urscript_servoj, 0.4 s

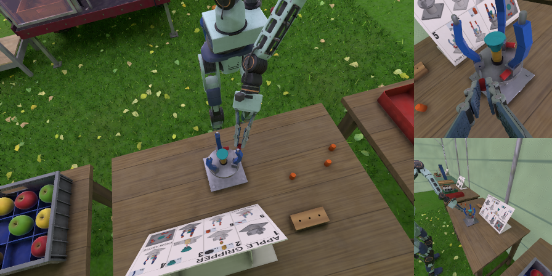R joints -41 53 -50 129 -7 -27 57, 571 -127 976, 65 -39 -66, -52 -85 -1, 13. Torso joints 453. Base. Camera 958 -258 1725, -51 2 -86, 23 96 -12
servoj([-0.7222, 0.9275, -0.8777, 2.2547, -0.1138, -0.4727, 0.9936])
rq_move(232)
set_torso([0.453])
set_base([0.000, 0.000, 0.0000])

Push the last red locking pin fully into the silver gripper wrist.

servoj([-0.6995, 0.9615, -0.8606, 2.2296, -0.1045, -0.4824, 0.9847])
rq_move(255)
